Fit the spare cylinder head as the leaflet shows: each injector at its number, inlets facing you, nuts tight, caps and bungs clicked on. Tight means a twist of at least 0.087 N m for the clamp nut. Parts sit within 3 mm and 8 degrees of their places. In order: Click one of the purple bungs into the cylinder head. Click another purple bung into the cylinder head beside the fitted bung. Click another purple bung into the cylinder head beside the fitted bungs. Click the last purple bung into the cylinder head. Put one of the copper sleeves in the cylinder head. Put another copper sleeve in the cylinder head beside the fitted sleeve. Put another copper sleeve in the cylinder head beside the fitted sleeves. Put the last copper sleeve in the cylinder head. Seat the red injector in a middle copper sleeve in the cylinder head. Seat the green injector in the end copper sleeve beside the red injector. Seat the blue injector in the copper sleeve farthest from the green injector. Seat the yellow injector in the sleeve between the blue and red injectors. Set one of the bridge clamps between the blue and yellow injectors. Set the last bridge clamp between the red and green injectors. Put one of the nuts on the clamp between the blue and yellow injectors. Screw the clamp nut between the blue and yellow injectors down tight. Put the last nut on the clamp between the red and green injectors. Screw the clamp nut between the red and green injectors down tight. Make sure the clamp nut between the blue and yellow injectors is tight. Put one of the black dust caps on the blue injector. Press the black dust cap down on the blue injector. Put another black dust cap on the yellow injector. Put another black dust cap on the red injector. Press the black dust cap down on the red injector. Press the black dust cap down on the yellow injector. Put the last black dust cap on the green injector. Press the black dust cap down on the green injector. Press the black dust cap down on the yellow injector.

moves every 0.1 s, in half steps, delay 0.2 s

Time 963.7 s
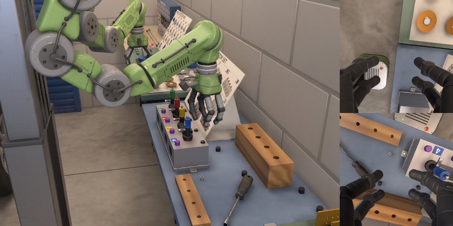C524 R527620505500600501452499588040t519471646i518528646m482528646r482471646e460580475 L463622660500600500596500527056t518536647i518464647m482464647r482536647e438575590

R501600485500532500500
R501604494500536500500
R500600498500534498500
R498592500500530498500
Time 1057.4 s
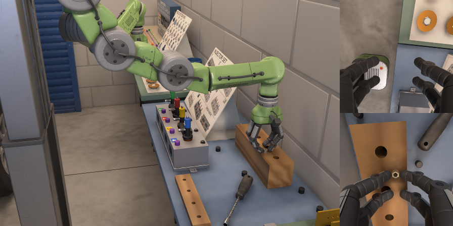C524 R574647509500600500401500485014t518484646i518515646m482515646r482485646e501574486 L463622660500600500596500527056t518536647i518464646m482464647r482537646e437577590

Ri500502500r500499500
Rt500505500i500495500m500495500r500506500
hold
Rt500505500m500495500
R498502498t500501500i500499500m500499500
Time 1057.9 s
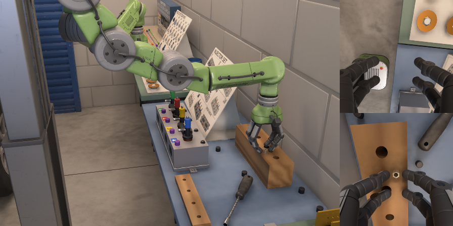C524 R574646509500600500401500485015t518484647i518516647m482516647r482485647e501574486 L463622660500600500596500527056t518536647i518464646m482464647r482537646e438577590

Rt500511495i500484493m500483493r500517492
Rt500519491i500473486m500473486r500527485
hold
Ri500477488m500481490r500520489
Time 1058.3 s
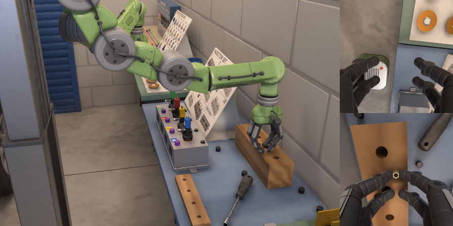C524 R574647509500600500401500485005t518489646i518510645m482506644r482493645e501574486 L463622660500600500596500527056t518536647i518464646m482464647r482537646e438577590

Rt500516492m500482490r500519490
Rt500515493i500479489m500483491r500518491
Ri500479490m500484491r500517491
Rt500514493i500480490m500484492
Rt500514494m500485493r500516492
Rt500513494i500481491
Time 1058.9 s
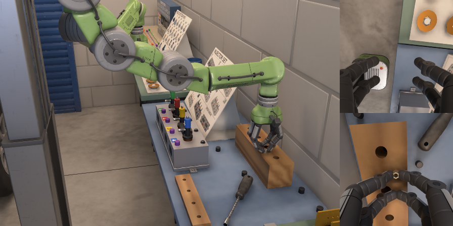C524 R574647509500600500401500485004t518490645i518510645m482505644r482495644e501574486 L463622660500600500596500527056t518536647i518464646m482464647r482537646e438577590

hold
Ri500482491m500486492r500515492
Rt500512495i500482492m500487493r500514493
Ri500483492
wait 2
R498496498t500511495i500484493m500488494r500512494
R498490498m500489494
R498476498i500485493m500489495
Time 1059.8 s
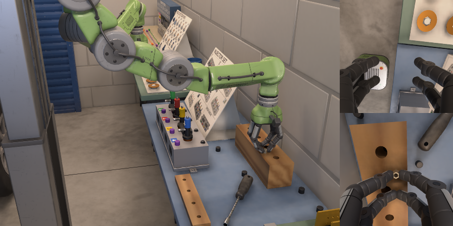C524 R574647509500600500401500485004t518490646i518510646m482506644r482495644e501574486 L463622660500600500596500527056t518536647i518464646m482464647r482537646e438577590

R493464506t500510495r500511494
R470464529
R447466555
R432470572
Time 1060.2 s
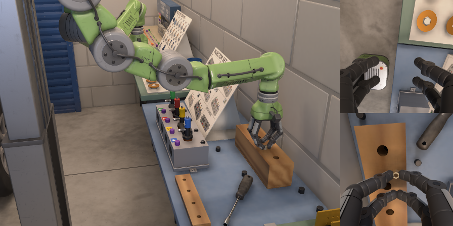C524 R573641511500600500401500485005t518489646i518510646m482506644r482495644e498574487 L463622660500600500596500527056t518536647i518464646m482464647r482537646e438577590

R428472580500498500500t500511495i500484492m500488494r500513494
R426476582
R428476580
R428476580
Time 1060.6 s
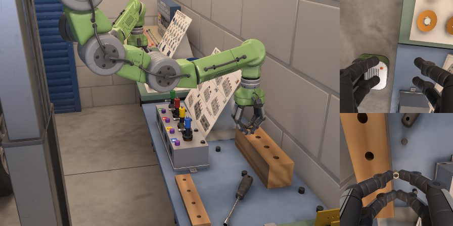C524 R558635527501600500401501484004t518489646i518510645m482506644r482495644e488577492 L463622660500600500596500527056t518536647i518464646m482464647r482537646e438577590

R428476580
R426476580500498502500
R426474580
R428474580
